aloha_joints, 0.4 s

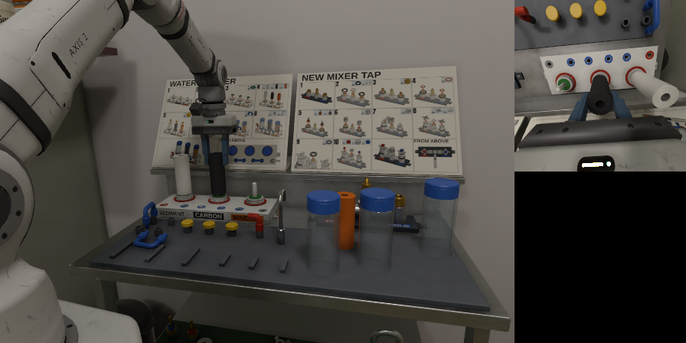R joints -6 46 72 0 62 2, 716 74 145, 0 0 -100, -8 100 0, 41. Torso joints 508. Camera -92 -338 343, 91 33 -25, 33 -94 -4
[-0.111, 0.805, 1.252, 0.004, 1.084, 0.027, 0.37, 0.508]

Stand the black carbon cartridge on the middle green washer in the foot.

[-0.112, 0.812, 1.254, 0.003, 1.075, 0.029, 0.49, 0.508]
